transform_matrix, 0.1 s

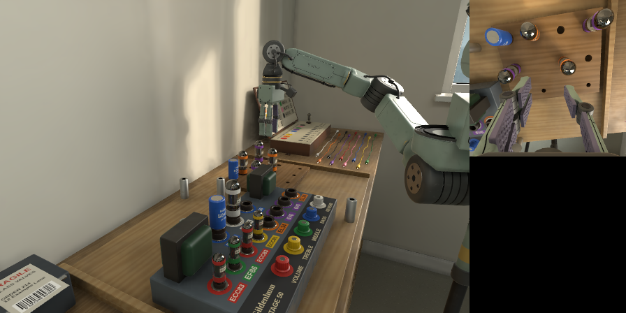R 695 -185 198, 0 0 -100, -15 -99 0, 48. Base. Camera 339 727 432, 45 -83 -32, -88 -47 -1
matrix: 0.989 -0.146 -0.002 0.695 -0.146 -0.989 0.005 -0.185 -0.003 -0.004 -1.000 0.198; gripper: 0.048
base: 0.000 0.000 0.000

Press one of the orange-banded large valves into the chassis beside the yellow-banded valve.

matrix: 0.991 -0.131 -0.002 0.702 -0.131 -0.991 0.004 -0.221 -0.003 -0.004 -1.000 0.178
